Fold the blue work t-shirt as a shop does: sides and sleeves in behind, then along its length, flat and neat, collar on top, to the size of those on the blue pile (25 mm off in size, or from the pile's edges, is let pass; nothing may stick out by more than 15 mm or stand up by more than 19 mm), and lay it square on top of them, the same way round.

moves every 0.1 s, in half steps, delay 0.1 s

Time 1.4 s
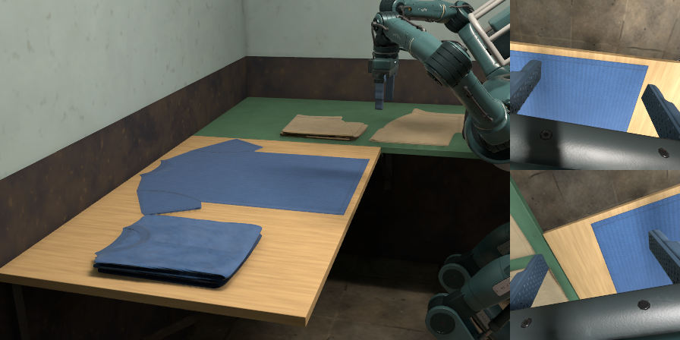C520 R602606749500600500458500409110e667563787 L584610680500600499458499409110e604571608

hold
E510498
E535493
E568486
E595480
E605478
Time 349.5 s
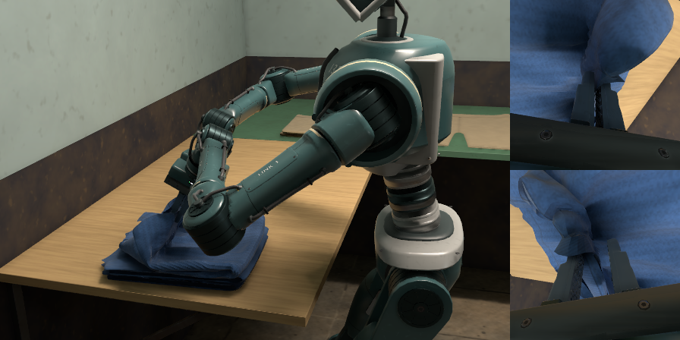C520 R452651600464593499590535473028e510592667 L448646578454586521415450516004e475613491

hold
hold
R500498502
R499494504501496498500
R498486509501492496505
R497480513502488493500
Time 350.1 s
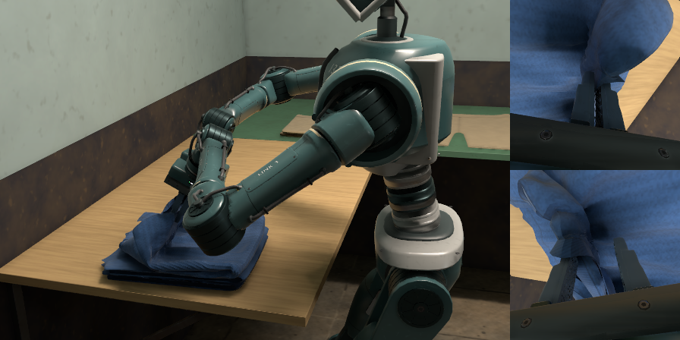C520 R452651601464593499590534475041e510591667 L448646578454586521415450516004e475613491

R497474519502484493507e503474512
R493470522504478491500e503468514
R491466523503474489506
R488472519505472488500
R485482516505470488504
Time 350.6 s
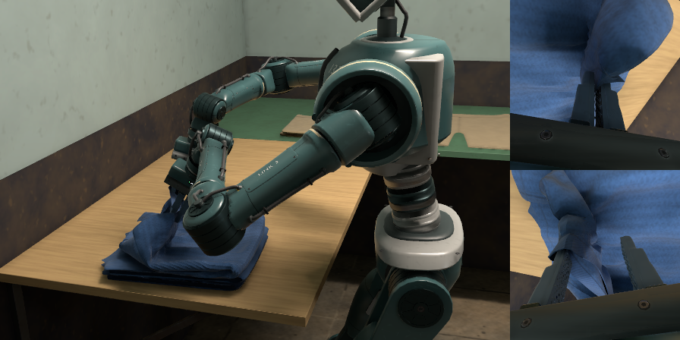C520 R451643605472596495596528491056e511585670 L448646578454586521415450516004e475613491

R480490511506468492500
R477494508507466494504
R475496506507466494500
R475496506505466495503
R475496506505466497500
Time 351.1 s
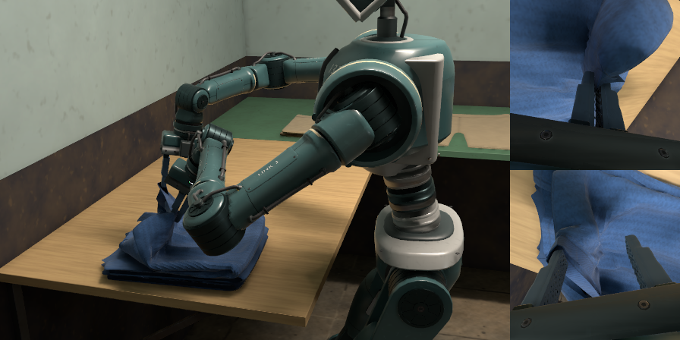C520 R446641608481598494596519522064e508582667 L448646578454586521415450516004e475613491

R474496504507464496504
R474498502507464494500
R474500502505466495504 L500500500500500502500
R476500502505466497500 L502500501
R478498501507466496503 L505498503500498502500
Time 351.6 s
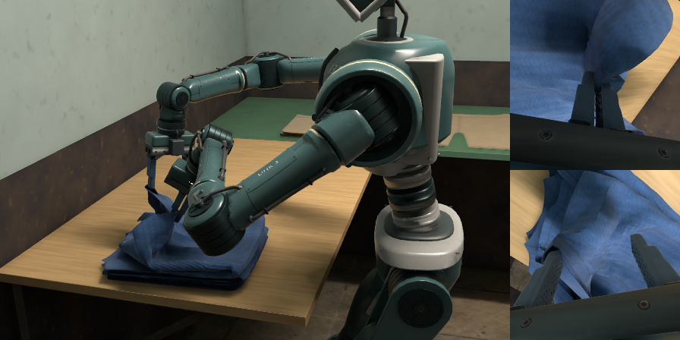C520 R438640609489599493582513555075e503581660 L448646578453585522415449516004e475613491

R479500499507466494500 L505496505501498504500
R479504497505466497504 L505496505
R477506491503466497500 L505498503499500504500
R476508487503466497503 L505496503
R475512483505466497500 L503496505501500504500
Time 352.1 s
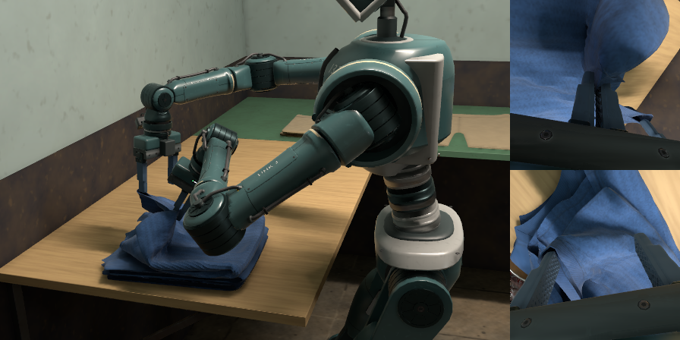C520 R433641609494600495563507577082e499581654 L449645579450584521417447515004e475613493

R477514481505466497500e478498452 L503496505
R479514481503468497500e483496457 L505498505501500504500
R479512481504470499504 L505496505
R483512482504476499500 L503496505501500504500
R486512485503480497500 L503496503
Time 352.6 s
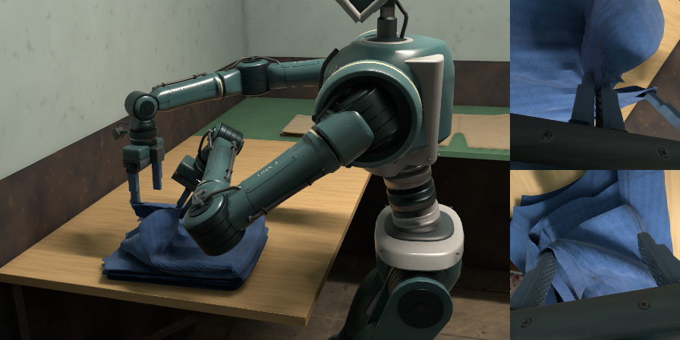C520 R427644604499600498537503593089e494581642 L450644580448582522418444514004e475614494

R489510490501484498500 L503498503500500502500
R494506491502490500500 L502498501
R497502495
R498500499500498500500
L500500500
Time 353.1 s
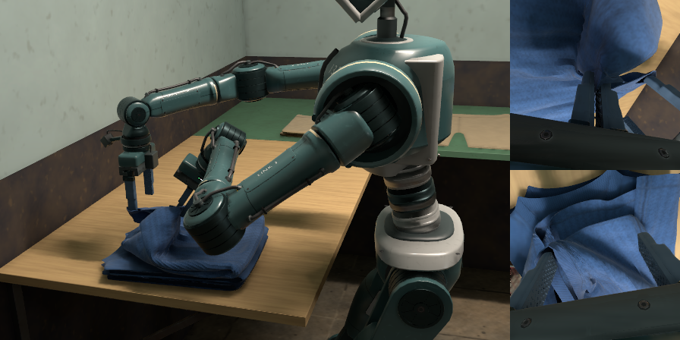C520 R425646601500600500525500597089e492582634 L451644580446581522419443514004e475614494

hold
hold
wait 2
R505498503
R508496506
R513494509
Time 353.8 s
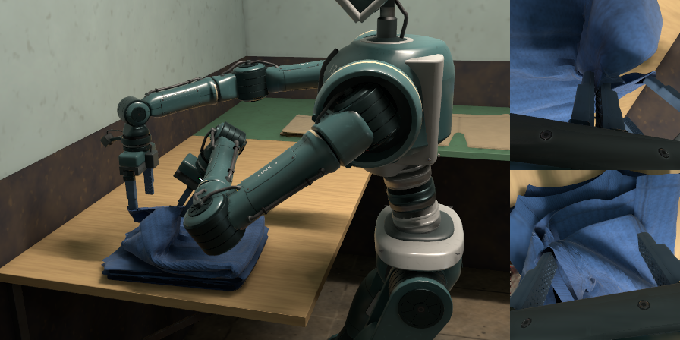C520 R426646601500600499524500597089e492582636 L451644580446581522419443514004e475614494

R517492510500500502504
R519488512
R519482512500502500503
R516476508
R509470504498502500500
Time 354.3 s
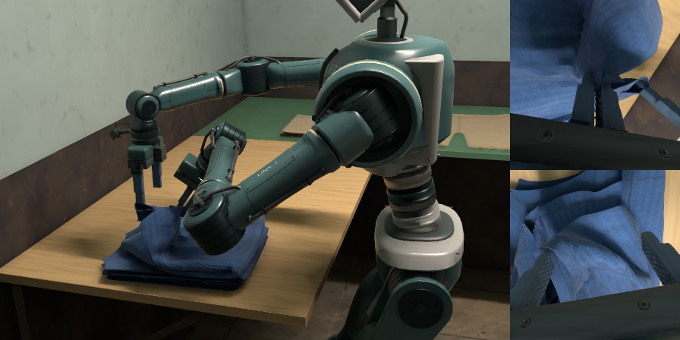C520 R430642604499600500525500597096e494581643 L451644580446581522419443514004e475614494

R499468494495502503500
R489468488493502506504
R483472482493502506500
R478476479493504504500
R477484475493504504500
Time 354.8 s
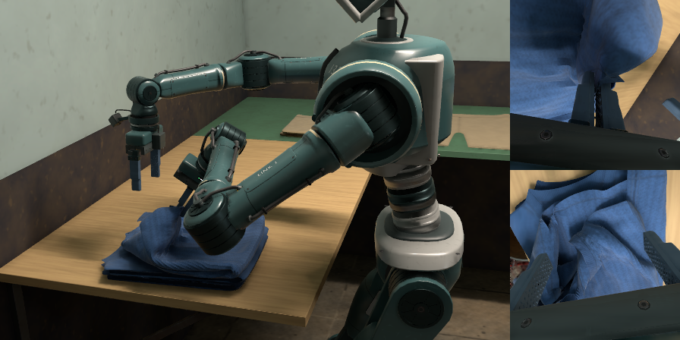C520 R427634601495600494527507596100e494577644 L451644580446581522419443514004e475614494

R476494471491506506500
R477500466491506506500
R478502468493506504500
R480504468493506504500
R480506468493506506500
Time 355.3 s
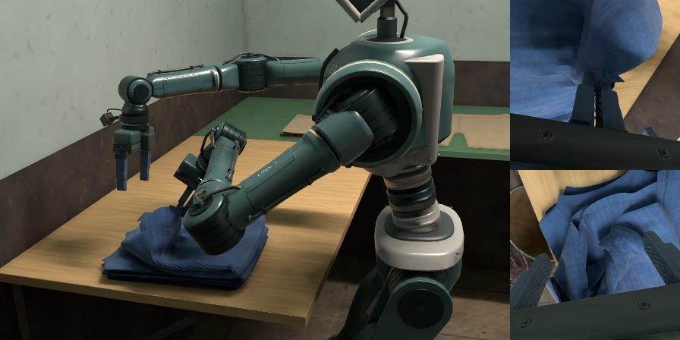C520 R421633592491599487532515594100e492578637 L451644580446581522419443514004e475614494

R482510467493506506500
R482512467493506504500e493500471
R482514467495504503500e497500470
R484514469495504503500
R487518472495504503500
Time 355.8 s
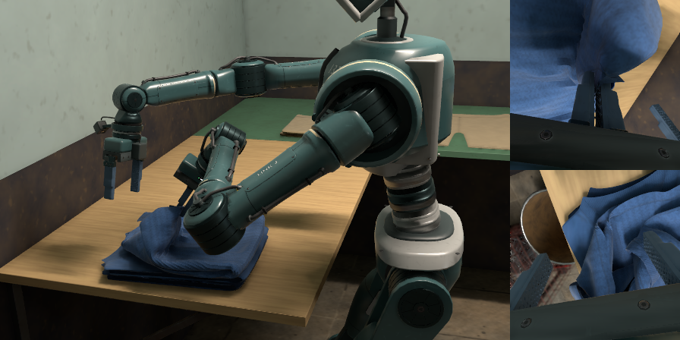C520 R417636584487598483535521591100e491579631 L451644580446581522419443514004e475614494

R488518476495504503500
R491516480
R491512482499502502500
R495510487499502502500
R498508490498502500500
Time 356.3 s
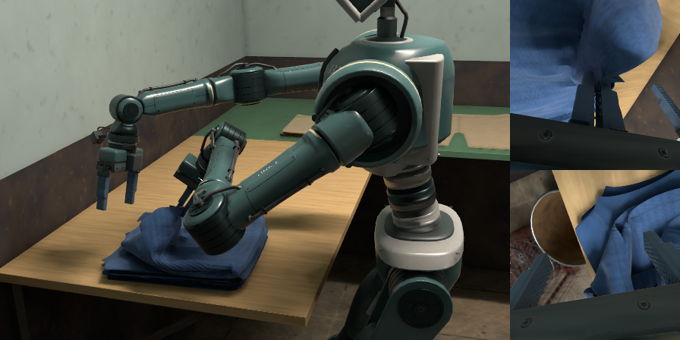C520 R414641578484597480538525589100e491582624 L451644580446581522419443514004e475614494

hold
R498502499
hold
R500500500
hold
hold
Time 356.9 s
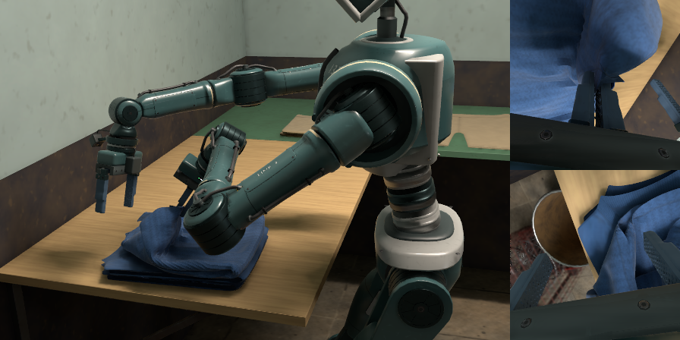C520 R414641578484597479538525589100e491582622 L451644580446581522419443514004e475614494

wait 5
R504498507502498500500
R506494515
R510492522503498497500
R514490530507496494500
R515488537509494494500
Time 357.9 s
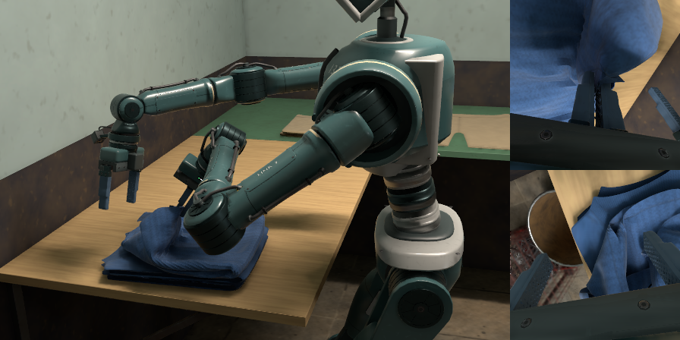C520 R416640582486597482537522590100e491581627 L451644580446581522419443514004e475614494

R517490543509494494500
R520492547509494494500
R520494547509494494500
R520496547511494493500
R519498545511494493500
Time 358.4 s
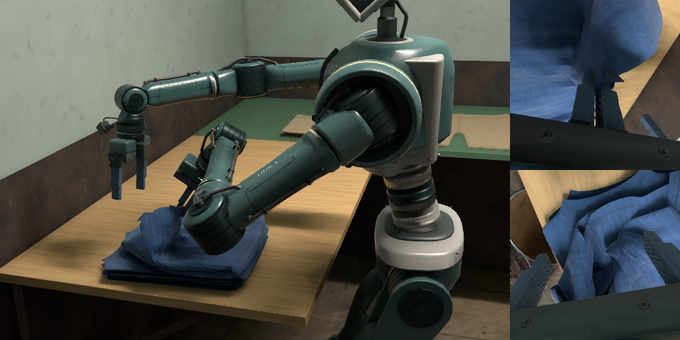C520 R420638593492599489533513594100e492580634 L451644580446581522419443514004e475614494

R517500545507498494500e508488531
R517504545505504497500e506492533
R517508545505508497500
R519512543505508495500
R517514543505506495500
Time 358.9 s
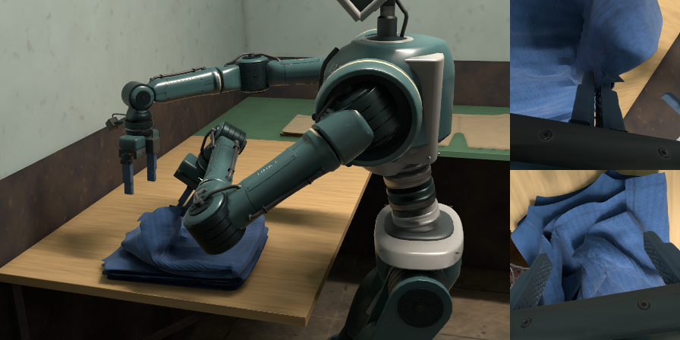C520 R425639606497600496535505593100e495579644 L451644580446581522419443514004e475613494

R517516543505506497500
R515516537503506497500
R514516532503506497500
R510514522
R506510517501502498500
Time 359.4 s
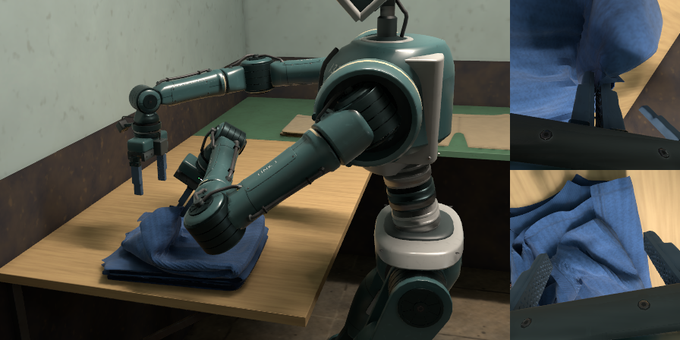C520 R429643615499600499540501592100e497580649 L451644580446582522419443514004e475613494

hold
hold
R500500500
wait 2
R500500500500504500500
R500500502500508500497
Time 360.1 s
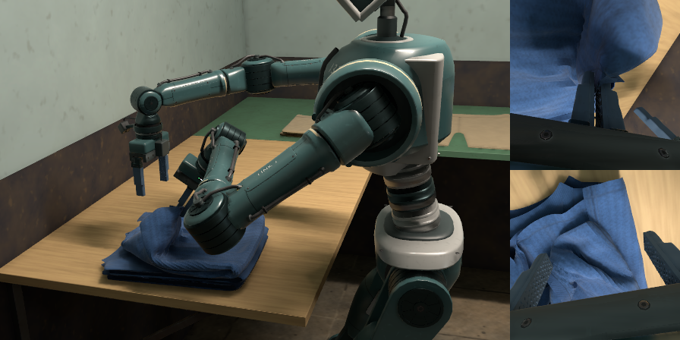C520 R430644617500600500540500592100e497581651 L451644580446581522419443514004e475613494

R501500504500510500500
R501502504500512500497
R501502504498518500500
R501502506498522500497
R504504507498524500500
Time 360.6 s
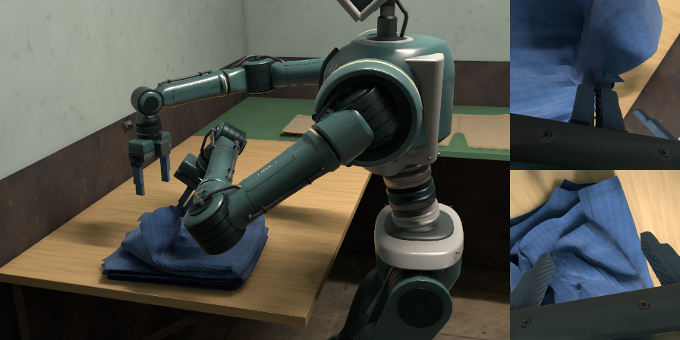C520 R430644618500600499550501587094e498581651 L451644580446581522419443514004e475613494

R504506507498526500496
R501506506498528499500e501496504
R501506506498528499496
R501506506498528500500
R504506507498528500496
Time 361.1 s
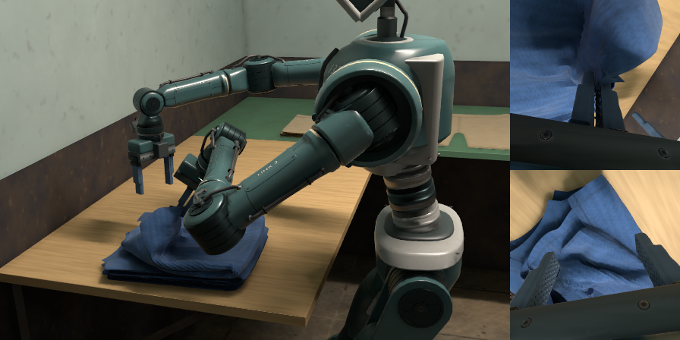C520 R430645620500600497572502570083e499582654 L451644580446582522419443514004e475614494

R504506507498528500500
R503508505498528499496
R501510504498528499500
R501510504498528500497
R501508504500528500500
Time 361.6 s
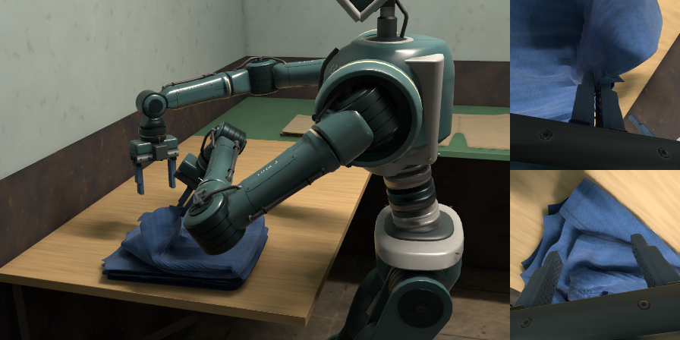C520 R431648621499600496587503548072e500584655 L451644580446581522419443514004e475614494

R503508503500528498497
R503508503498528499500
R501508504498530499497
R501508504498530499500
R502510501498528499497
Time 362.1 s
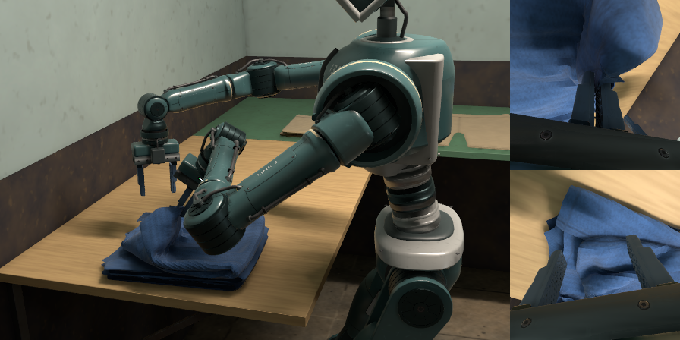C520 R431650622499600495597502523066e501585656 L451644580446581522419443514004e475614494

R502510501498528499500
R500510502498528499500e500498502
R500514502498528499500
R500514502498528499495
R502518501498528499500
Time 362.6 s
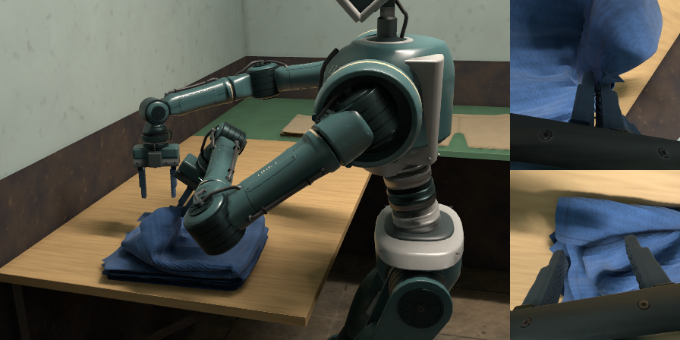C520 R432653623499600493600501496059e501586657 L451644580446582522419443514004e475614494

R502520500498526500500
R502524500500522500500
R500526500500518498500
R498534500
R500538500500502500497
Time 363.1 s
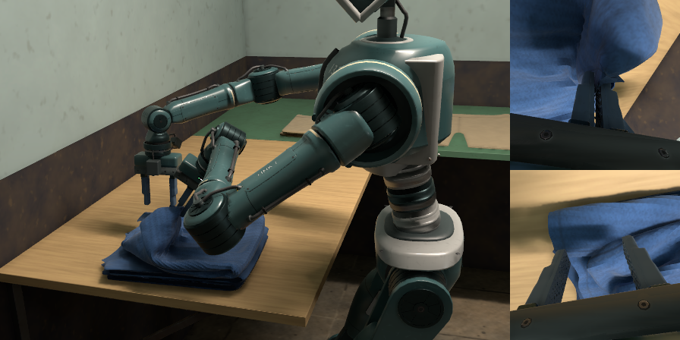C520 R432658623498600492597500477058e502589656 L451644580446581522419443514004e475614494

R500532500500500500497
R500524500
R500514500
hold
hold
